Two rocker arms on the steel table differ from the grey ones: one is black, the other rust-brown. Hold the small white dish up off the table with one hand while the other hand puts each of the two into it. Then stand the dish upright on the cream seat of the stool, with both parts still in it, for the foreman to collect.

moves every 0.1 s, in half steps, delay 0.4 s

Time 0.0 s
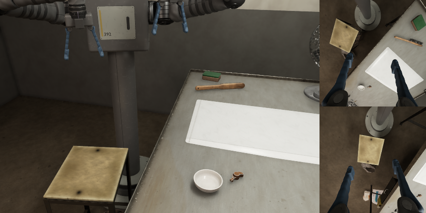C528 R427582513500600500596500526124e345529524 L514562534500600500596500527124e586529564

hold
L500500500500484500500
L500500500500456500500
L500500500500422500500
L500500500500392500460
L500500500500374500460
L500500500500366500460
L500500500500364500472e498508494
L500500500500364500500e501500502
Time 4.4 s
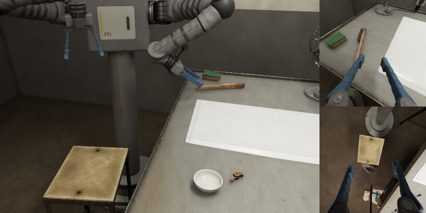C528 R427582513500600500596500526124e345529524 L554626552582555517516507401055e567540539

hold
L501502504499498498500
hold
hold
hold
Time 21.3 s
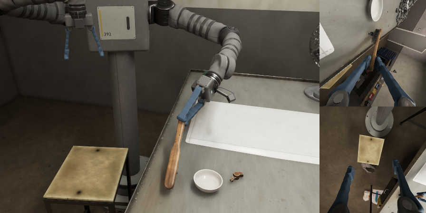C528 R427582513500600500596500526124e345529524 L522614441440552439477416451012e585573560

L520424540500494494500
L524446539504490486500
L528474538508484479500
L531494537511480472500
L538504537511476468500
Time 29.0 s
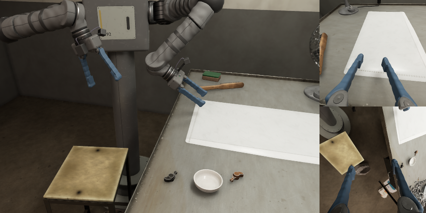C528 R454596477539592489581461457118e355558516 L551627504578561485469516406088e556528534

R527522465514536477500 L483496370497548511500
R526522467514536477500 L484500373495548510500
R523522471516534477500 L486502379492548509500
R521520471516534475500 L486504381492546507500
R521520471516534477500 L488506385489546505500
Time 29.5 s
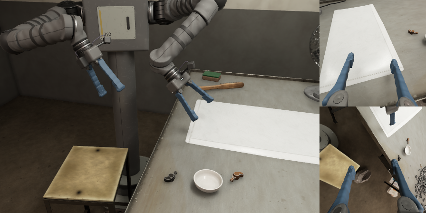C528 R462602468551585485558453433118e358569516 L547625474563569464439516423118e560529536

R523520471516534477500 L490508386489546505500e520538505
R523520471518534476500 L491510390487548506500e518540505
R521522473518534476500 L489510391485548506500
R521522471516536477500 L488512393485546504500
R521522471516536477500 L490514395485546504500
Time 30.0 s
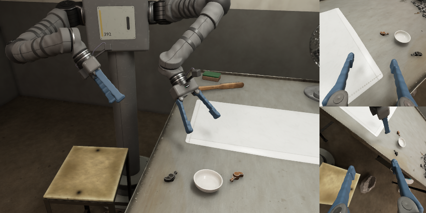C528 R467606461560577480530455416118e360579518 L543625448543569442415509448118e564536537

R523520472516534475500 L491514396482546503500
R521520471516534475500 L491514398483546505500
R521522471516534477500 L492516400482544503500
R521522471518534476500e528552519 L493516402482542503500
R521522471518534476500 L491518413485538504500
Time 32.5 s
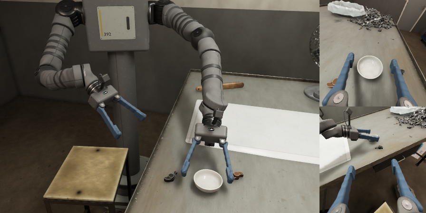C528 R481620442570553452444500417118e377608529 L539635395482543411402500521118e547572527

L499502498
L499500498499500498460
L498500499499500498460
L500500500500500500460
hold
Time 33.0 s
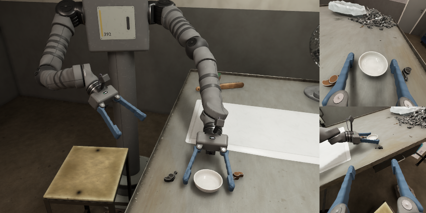C528 R481620442570553452444500417118e377608529 L539640394481541411402500520118e543577527

L500500500500500500460
L500500500500500500480
hold
hold
hold
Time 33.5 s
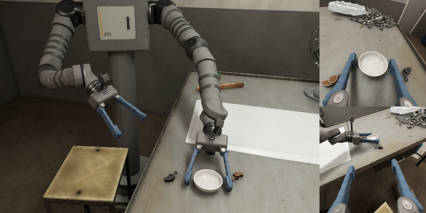C528 R481620442570553452444500417118e377608529 L539641394481541411402500520084e542577527

hold
L500490500
L499480502
L496468509500502500500
L490466524
L480476547500506500500
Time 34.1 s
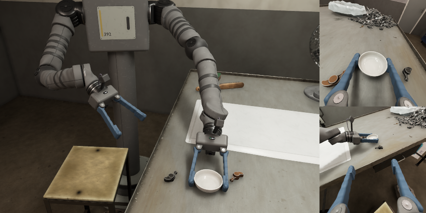C528 R481620442570553452444500417118e377608529 L539641394481541411402500520083e543577527

L466486570501510502500
L456492594500516500500e610546591
L450492608498518501500e601550598
L448492617498518501500e587546600
L448496617498518501500e571544594
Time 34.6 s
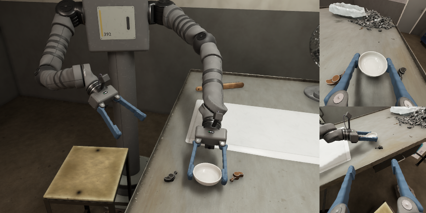C528 R480620442570553453444500417118e377608529 L537636399480541411402500522083e558574534

L455502603498516501500
L462510586500514500500
L473522558e517532543
L483532534501506502500e502536529
L492534515
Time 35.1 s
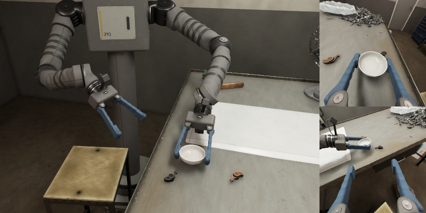C528 R481620442570553453444500417118e377608529 L527634422470541414406500533083e576585555

L495530506501500502532
L499518502500500500500
hold
hold
hold
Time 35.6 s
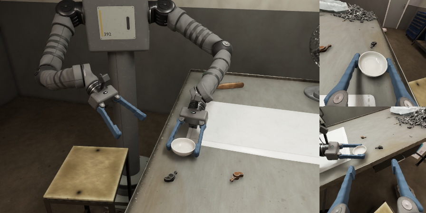C528 R481620442570553452444500417118e377608529 L522639432465541416407500538083e578591561

hold
hold
hold
hold
hold
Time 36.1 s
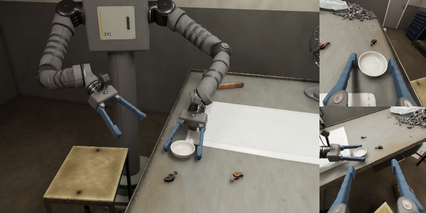C528 R480620442570553452444500417118e377608529 L522641432465541415407500538115e577592561

R508502500 L500490500
R518504497 L500478500
R536508496 L501454498
R554512493 L503436497500500500460
R576518490 L514434492502498499460
R594520487 L529450485506496498460
R606524486500502500500 L556474469512492497460
R612526484 L579492456517488495480
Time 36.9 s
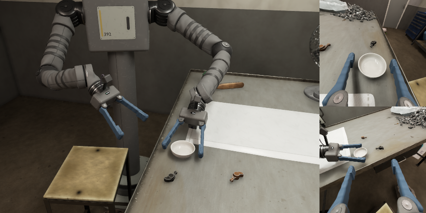C528 R484621442570553453444500417118e381608528 L522636432466541415407500538115e579589561

R613526486 L598506444521484494500
R609524487e603462495 L611510439523482493500
R595522489e588456493 L619510436525480493500
R578518488e572452492 L617508437525482493500
R555512490e552462493 L606508442523484493500
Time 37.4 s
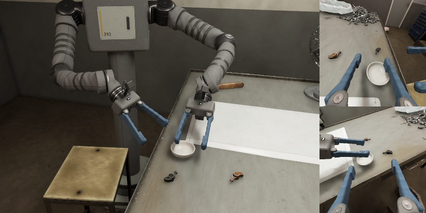C528 R506626439570553453444500417118e402604526 L532628426471547417406499533073e580577556

R536508494e534472496 L590508451519486494500
R518504499e516486497 L565506465513488496500
L541504478510492497500
L521502488
hold
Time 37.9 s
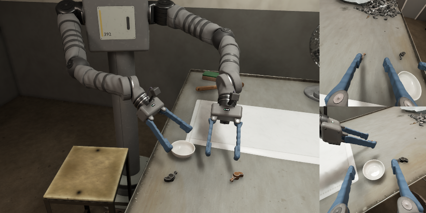C528 R524630436570553452444500417118e418595524 L557630413484563424402499521071e571572543

hold
hold
R503510495 L501510496
R506520492 L504522491
R509538487 L504540486
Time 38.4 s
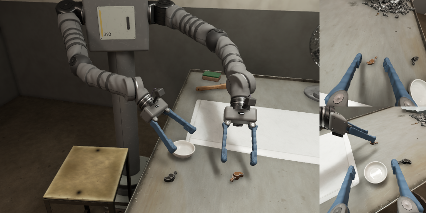C528 R525630436570553452443500418118e418595524 L564631409488567427401500516071e566571539

R509548487 L504550484500498500500
R507550490500502500500 L503550489
R505540494 L502540493
R501524498 L501524498
hold
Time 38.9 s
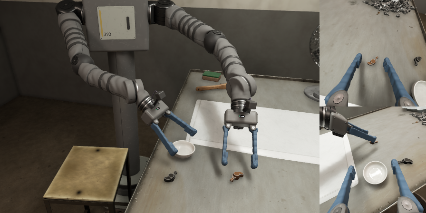C528 R526634435570553452444500417118e423593526 L565635407488567427401500516071e560575536

hold
R500500500500500500460 L500502500500500500460
R500500500500500500460 L500502500500500500490
R500500500500500500460 L500502500500500500490
L500502500500500500490
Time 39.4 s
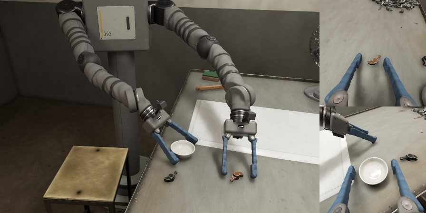C528 R527641434570553452443500418118e427593527 L565641406488567427401500515071e556578534

L499502498500500500460
R500500500500500500475 L500502500500500500490
L504502499500500500460
L502502499500500500460
L498500499500500500468
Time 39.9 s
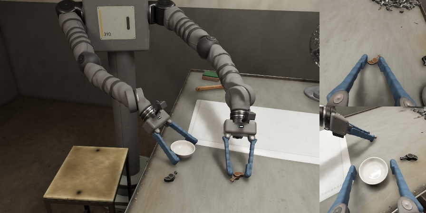C528 R527641434570553452443500418087e427593527 L565641406488567427401500515041e556578534

hold
hold
hold
hold
hold
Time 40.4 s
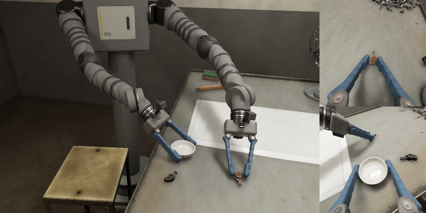C528 R527641434570553452443500418083e427593527 L565641406489567427401500515016e555578533

hold
hold
hold
hold
R500492500 L500490500
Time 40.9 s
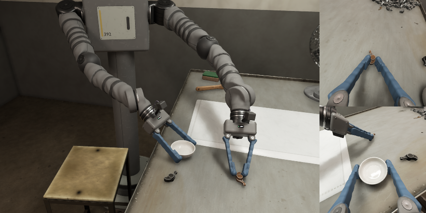C528 R527641434570553452443500418083e427593527 L565641406489567427401500515015e555578533

R500482500 L500476500
R499462502500498500500 L498450501
R494446508500496500500 L493428506502502499500
R479438523500492500500 L476414519504504499500
R464440540500486500500 L457412538506506498500
R448450559500480500500 L431428557508508500500
R440458572500476500500 L413446573512510499500
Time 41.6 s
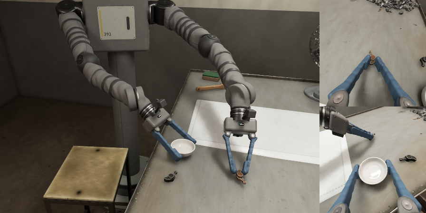C528 R527637434570553452443500418083e423593526 L565636406489567427401500515015e560574535

R441466569502478499500 L401462583514510498500
R449470561502480499500 L396468586516510497500
R465480545502484499500 L394472587516510497500
R477488529 L396472586516512497500
R488494516500494500500 L394472587516512497500e512458511
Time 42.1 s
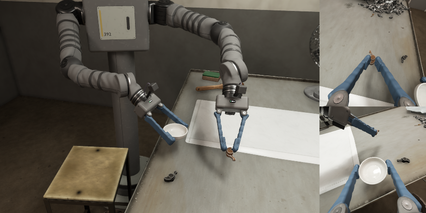C528 R518625444574553459452499412083e401598522 L552621416487571431402501520015e574561544

L396470586516512497500
L393472585515512496500
L397472584515512496500
L407474575513510496500
L419476565512508499500
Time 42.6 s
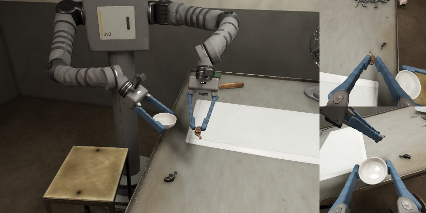C528 R511622452578553466460500408083e393599522 L530614435484578440404501527015e578552548

L441484546510506499500
L459490531
L480494516
hold
L497498503500502500500
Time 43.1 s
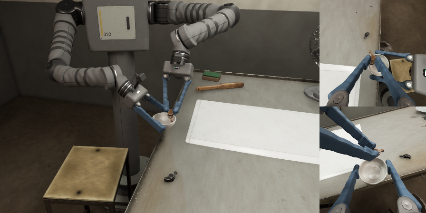C528 R511622452578553467461500408083e393599522 L510608451482584448406501534015e577546547

hold
hold
L499510498
L499522498
L499540498
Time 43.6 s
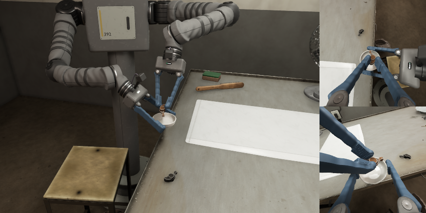C528 R511622452578553467461500408083e393599522 L506607455481585450406500535015e576545547

L500550500
L500548500
L500538500500500500510
L500522500500500500509
hold
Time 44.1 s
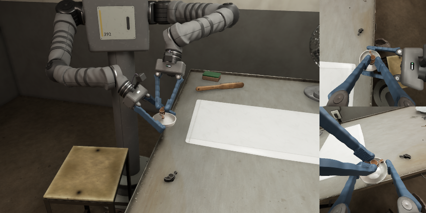C528 R511622452578553467461500408083e393599522 L506612454481585451406500535015e576548546

hold
hold
hold
hold
hold
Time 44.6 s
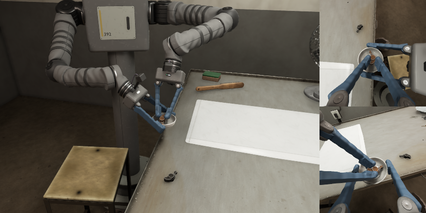C528 R511622452578553467461500408083e393599522 L506618454481585451406500535024e576550546

L500490500
L500478500e501482502
L500454500
L501438498500500500522
L502434485498502501500
L503446468497502503500
L506470440493506504500
